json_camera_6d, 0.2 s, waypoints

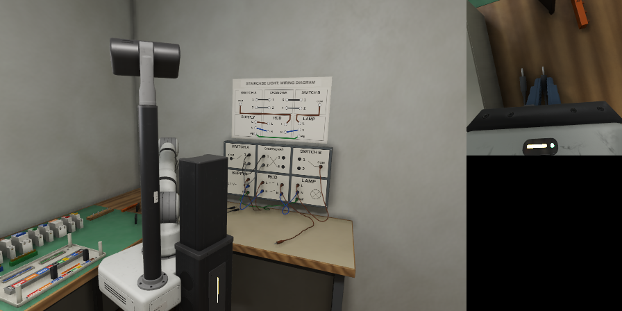R -431 269 1641, -24 95 -21, -84 -10 54, 10. Base. Camera 556, 2 -99 -16
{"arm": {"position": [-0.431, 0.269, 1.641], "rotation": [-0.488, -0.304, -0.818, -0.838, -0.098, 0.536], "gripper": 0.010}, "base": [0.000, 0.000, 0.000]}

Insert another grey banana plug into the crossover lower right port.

{"arm": {"position": [-0.430, 0.260, 1.640], "rotation": [-0.497, -0.303, -0.813, -0.831, -0.104, 0.546], "gripper": 0.000}, "base": [0.000, 0.000, 0.000]}
